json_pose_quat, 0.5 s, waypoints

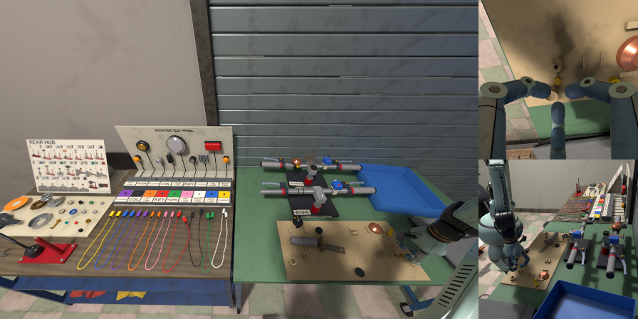R 284 -456 62, 0 0 -100, 75 -66 0, 20, tips 0 -19 133, 15 9 132, -16 9 133. Base. Camera 58 207 740, 77 -2 -64, -3 -100 0
{"arm": {"position": [0.284, -0.456, 0.062], "rotation": [0.002, -0.912, -0.410, 0.000], "gripper": 0.020, "thumb": [0.000, -0.019, 0.133], "index": [0.015, 0.009, 0.132], "middle": [-0.016, 0.009, 0.133]}, "base": [0.000, 0.000, 0.000]}

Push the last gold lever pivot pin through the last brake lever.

{"arm": {"position": [0.284, -0.455, 0.030], "rotation": [0.003, -0.880, -0.475, 0.001], "gripper": 0.021, "index": [0.016, 0.009, 0.132]}}
